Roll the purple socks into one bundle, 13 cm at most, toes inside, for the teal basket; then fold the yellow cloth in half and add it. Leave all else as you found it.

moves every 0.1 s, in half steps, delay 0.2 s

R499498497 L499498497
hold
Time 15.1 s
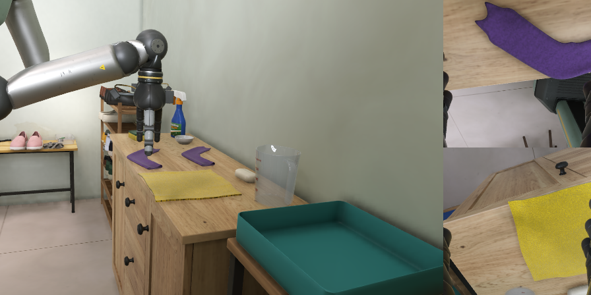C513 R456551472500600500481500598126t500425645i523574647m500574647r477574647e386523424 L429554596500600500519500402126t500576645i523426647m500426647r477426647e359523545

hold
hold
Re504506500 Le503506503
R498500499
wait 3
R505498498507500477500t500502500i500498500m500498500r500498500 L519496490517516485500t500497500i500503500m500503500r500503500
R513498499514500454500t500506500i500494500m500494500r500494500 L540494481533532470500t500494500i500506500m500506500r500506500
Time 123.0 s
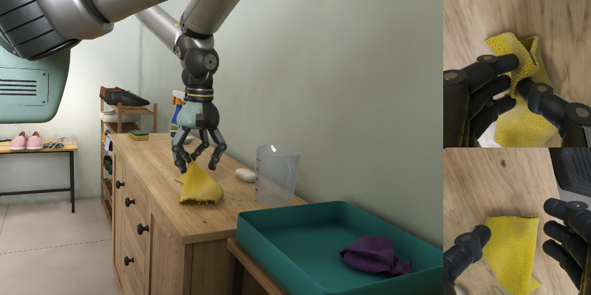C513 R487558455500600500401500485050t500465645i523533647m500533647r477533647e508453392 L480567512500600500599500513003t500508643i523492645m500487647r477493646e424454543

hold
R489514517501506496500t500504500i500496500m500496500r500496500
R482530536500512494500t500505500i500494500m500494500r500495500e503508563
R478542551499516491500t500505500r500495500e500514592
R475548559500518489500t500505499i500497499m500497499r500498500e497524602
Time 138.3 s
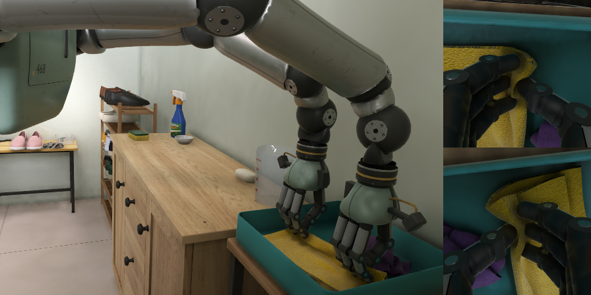C513 R561579388500600500408500461004t500491643i523508645m500514647r477508645e496479359 L545578425500600500592500539003t500508643i523494645m500487647r477494646e486478464

L496498505
hold
R497498501 L497498503
Lt500499500i500499501m500506499r500499501
R500498500t500503499 L499500502t500505501i500495501m500502499r500495501
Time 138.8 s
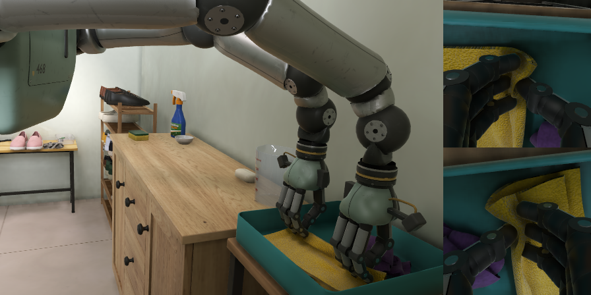C513 R561579388500600500408500461004t500491643i523508645m500514647r477508645e496479358 L545578425500600500592500539003t500508643i523494645m500487647r477494646e486478465

R502498501t500499500i500501500m500496499r500501500 L501498503t500506501i500494501m500501499r500494501
R501498503t500494501i500505501m500500499r500506501 L500498504t500506501m500500499r500494501
R500496504t500492501i500506501m500501499r500507501 L502498505t500508501i500495500m500497499r500494500
R500496504t500493502m500501500 L502498505t500504500i500497500m500498499r500497500
R501498503t500493501i500506500m500504500r500506500 L501498503t500505500i500494500m500495500r500495500
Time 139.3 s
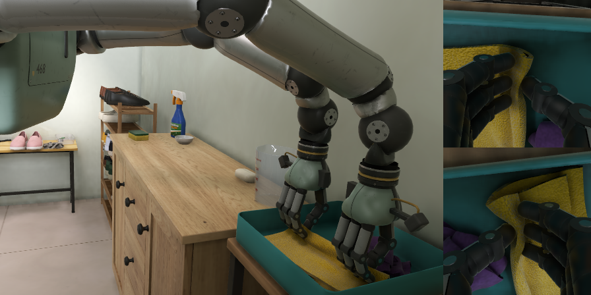C513 R562580388500600500408500461007t500488644i523511646m500513647r477511646e496480360 L546578426500600500592500539008t500513645i523488646m500488647r477488647e486479464

R501498503t500496500i500504500r500503500 L501498503t500502500i500497500m500497500r500497500
R501498503t500494500i500506500m500506500r500506500 L501498503t500505500i500494500m500495500r500495500
R499498502t500498500i500502500m500503500r500502500 L501498503t500503500i500497500m500497500r500497500
R499498502t500495500i500505500m500505500r500505500 L500498504t500505500i500494500m500494500r500495500
R499490502t500497500i500503500m500503500r500503500 L499490504t500502500i500498500m500497500r500497500
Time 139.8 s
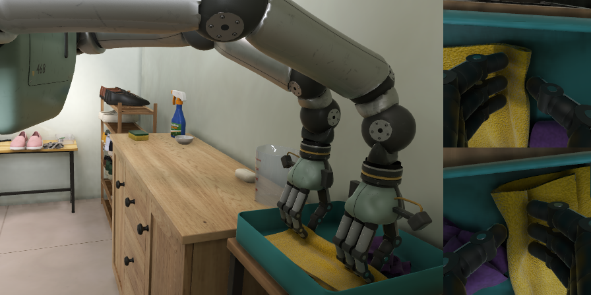C513 R563579389500600500408500461021t500480645i523518646m500518646r477518646e496480362 L548578426500600500592500539019t500519645i523482646m500482646r477482647e485479463

R495482502t500494500i500506500m500506500r500506500 L497480503t500505500i500495500m500495500r500495500
R490466498t500492500i500508500m500508500r500508500 L492466499t500507500i500493500m500493500r500493500
R483448495t500492500i500508500m500508500r500508500 L484450496t500509500i500491500m500492500r500491500
R471432491t500498500i500502500m500501500r500502500 L473432492t500502500i500499500m500499500r500498500
R459420484t500497500i500502500m500502500r500502500 L459418488t500503500i500498500m500498500r500498500
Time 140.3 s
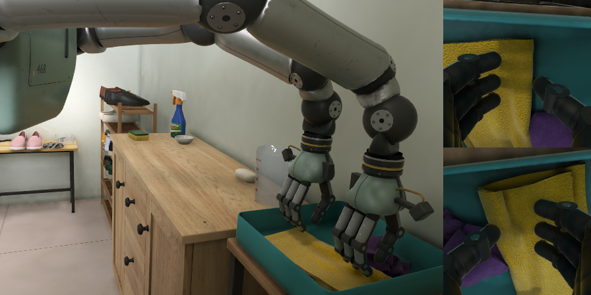C513 R562573389500600500408500461038t500472645i523527646m500527646r477527646e495475360 L547571426500600500592500539036t500527645i523474646m500474646r477474647e485475464

R442420479t500495500i500505500m500505500r500505500 L443418480t500505500i500496500m500496500r500496500
R425424473t500491500i500509500m500509500r500509500 L427424473t500509500i500491500m500491500r500492500
R418438468t500491500i500509500m500509500r500509500 L416436467t500510500i500490500m500490500r500490500
R414452467t500493500e464456428 L414450467e485454516
R427470473e469466447 L428468474e488466508
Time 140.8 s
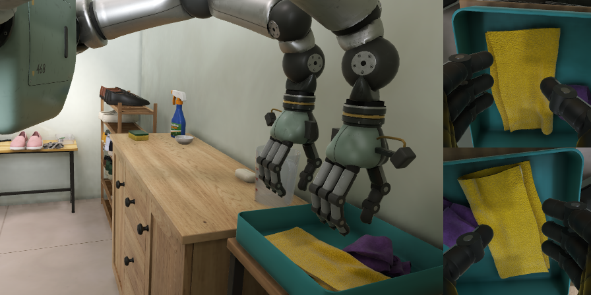C513 R549554383501600500408501461050t500466645i523533646m500533646r477533646e491462343 L533552420501600500592500539048t500533645i523468646m500468646r477468647e483461472

R453482484 L455482484
R477492493 L477492493
hold
hold
hold
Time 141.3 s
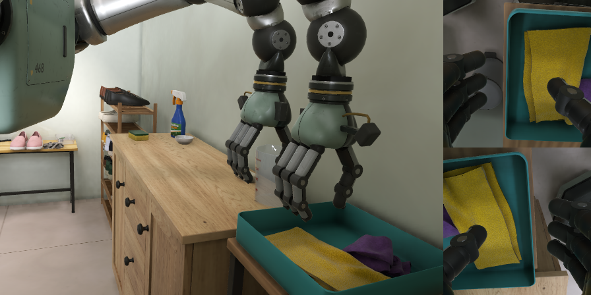C513 R536548377501600500408501461059t500461645i523537646m500537646r477537646e483454328 L520546415500600500592500539059t500539645i523462646m500463646r477462647e480453475

hold
hold
hold
hold
R497498503
hold
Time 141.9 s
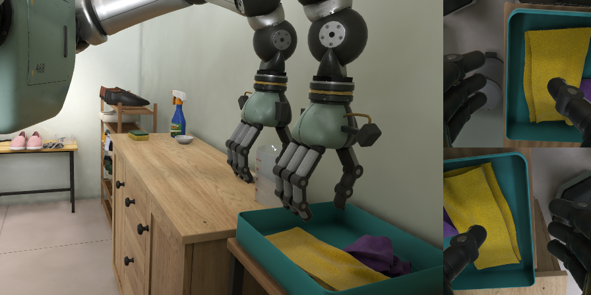C513 R536548377500600500408500461059t500461645i523537646m500537646r477537646e483454328 L520546415500600500592500539059t500539645i523462646m500463646r477462647e480453475

hold
hold
hold
hold
hold
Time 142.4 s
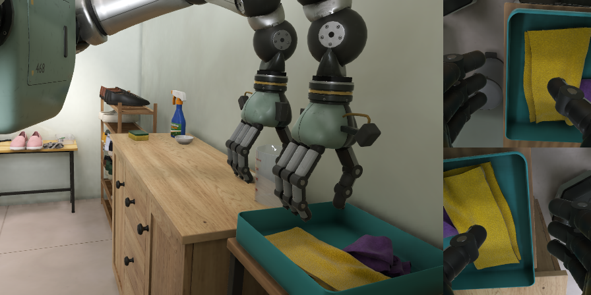C513 R536548377500600500408500461059t500461645i523537646m500537646r477537646e483454328 L520546415500600500592500539059t500539645i523462646m500463646r477462647e480453475

hold
hold
hold
hold
hold
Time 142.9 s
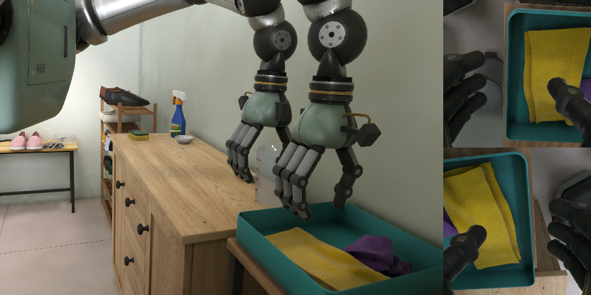C513 R536548377500600500408500461059t500461645i523537646m500537646r477537646e483454328 L520546415500600500592500539059t500539645i523462646m500463646r477462647e480453475

done
